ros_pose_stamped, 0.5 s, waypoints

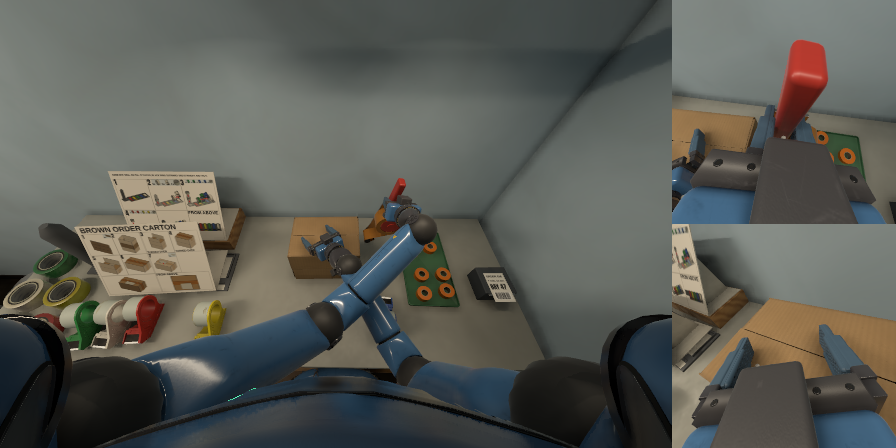R 592 73 211, 78 51 -36, 55 -84 0, 94. L 619 -185 360, 87 9 -49, 2 -99 -14, 26. Base. Head 0 52. Camera 103 -2 904, 62 0 -79, 0 -100 0
right_pose: {position: {x: 0.5916, y: 0.0733, z: 0.2105}, orientation: {x: -0.792, y: -0.235, z: -0.540, w: 0.161}}
right_gripper: {position: 0.0940}
left_pose: {position: {x: 0.6192, y: -0.1848, z: 0.3596}, orientation: {x: -0.863, y: 0.026, z: -0.500, w: 0.068}}
left_gripper: {position: 0.0264}
base: {forward: 0.0000, left: 0.0000, turn_left: 0.000}
head: {pan: 0.000, tilt: 0.909}

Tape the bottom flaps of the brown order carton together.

right_pose: {position: {x: 0.5901, y: 0.0739, z: 0.1986}, orientation: {x: -0.800, y: -0.238, z: -0.527, w: 0.159}}
left_pose: {position: {x: 0.6174, y: -0.1828, z: 0.3294}, orientation: {x: -0.864, y: 0.035, z: -0.496, w: 0.077}}
left_gripper: {position: 0.0000}
